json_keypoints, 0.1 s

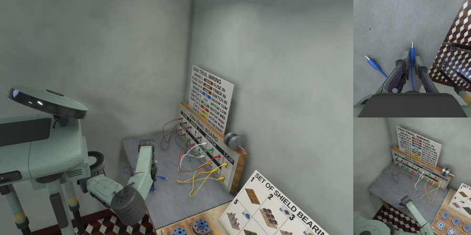R 508 -31 21, 3 -12 -99, -95 -30 0, 11. Base. Camera 242 -801 867, 41 79 -46, 90 -43 7
{"arm": {"points": [504.5, -16.9, 140.6, 523.1, -26.3, 21.4, 493.8, -35.7, 21.5]}, "base": [0.0, 0.0, 0.000]}

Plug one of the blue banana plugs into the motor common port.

{"arm": {"points": [508.0, -12.8, 166.5, 521.8, -23.6, 47.3, 502.1, -30.4, 47.4]}}
